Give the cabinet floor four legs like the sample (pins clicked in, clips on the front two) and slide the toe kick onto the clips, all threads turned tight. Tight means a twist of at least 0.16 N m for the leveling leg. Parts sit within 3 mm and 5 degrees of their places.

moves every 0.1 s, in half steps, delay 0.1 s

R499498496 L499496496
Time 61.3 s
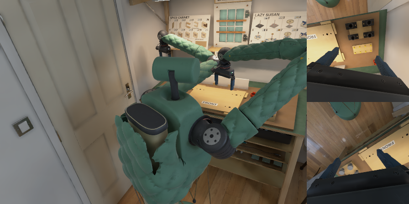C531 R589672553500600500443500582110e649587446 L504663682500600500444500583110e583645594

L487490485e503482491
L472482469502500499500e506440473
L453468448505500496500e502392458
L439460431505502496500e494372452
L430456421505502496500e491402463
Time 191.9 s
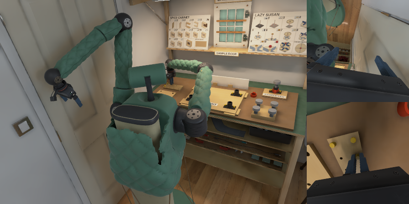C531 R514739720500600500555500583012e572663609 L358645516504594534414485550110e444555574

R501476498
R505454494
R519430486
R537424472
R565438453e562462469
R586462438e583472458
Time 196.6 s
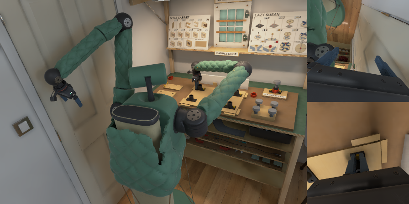C531 R568738682500600500555500583012e625655573 L358645515504594534414485550110e443555574

R499524498
R499514498
R499502498
R499498498
R499494498
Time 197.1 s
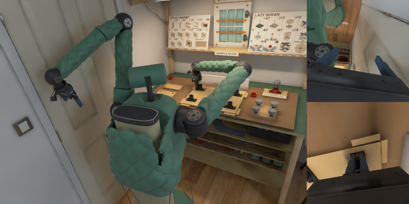C531 R568738682500600500555500583012e625655573 L358645516504594534414485550110e444556575

hold
hold
hold
hold
R498494499500500500515
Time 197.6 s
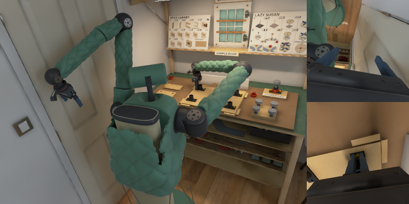C531 R568738682500600500555500583012e625655572 L358645516504594534414485550110e443555574

hold
hold
hold
R499494498
R499472498
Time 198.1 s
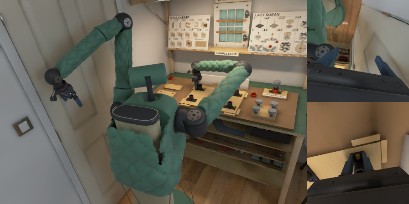C531 R568737682500600500555500583027e625655573 L358645515504594534414485550110e443555574

R496446499
R475428508
R450430520
R421452535e441482552
R406486541
